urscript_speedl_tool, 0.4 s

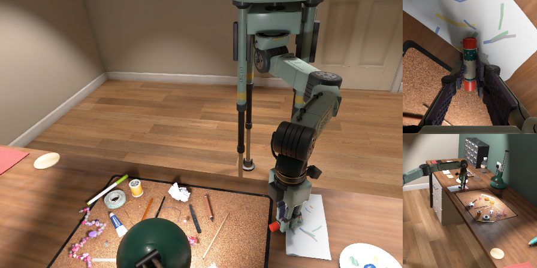R 159 601 451, 0 100 -1, 42 -1 -91, 19. Camera 636, -5 58 81, 100 8 0

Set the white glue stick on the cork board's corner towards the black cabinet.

speedl(in_tool([-0.011, -0.019, -0.025, 0.00, 0.00, 0.00]), a=5)
rq_move(227)
